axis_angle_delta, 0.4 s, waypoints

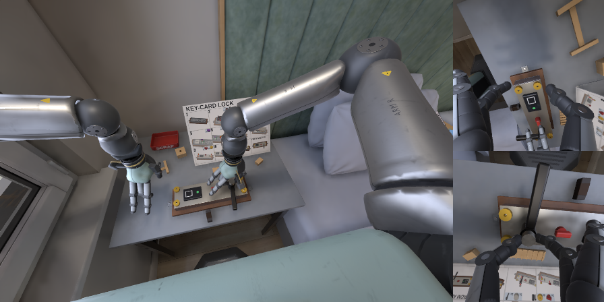R 421 -96 100, -1 0 -100, -17 99 0, 18, tips 0 -19 144, 23 95 136, 0 17 146, -23 90 138. L 436 191 154, 0 0 -100, 95 -32 0, 59, tips 0 39 145, 23 -100 131, 0 -38 147, -23 -99 132. Base. Camera 130 -15 657, 63 -13 -77, -20 -98 0

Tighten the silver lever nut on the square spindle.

right position: 0.1 0.0 0.0; rotation: -0.07 -0.29 -0.95 1.5; gripper: 0.3; thumb: 0.0 1.9 -0.9; index: 0.0 -0.3 0.2; middle: 0.0 -2.8 -1.4; ring: 0.0 -0.2 0.1
left position: 0.0 0.0 0.0; gripper: 5.9; thumb: 0.0 0.0 0.0; index: 0.0 -0.3 -0.3; middle: 0.0 0.0 0.0; ring: 0.0 -0.3 -0.3
base: 0.0 0.0 0.0
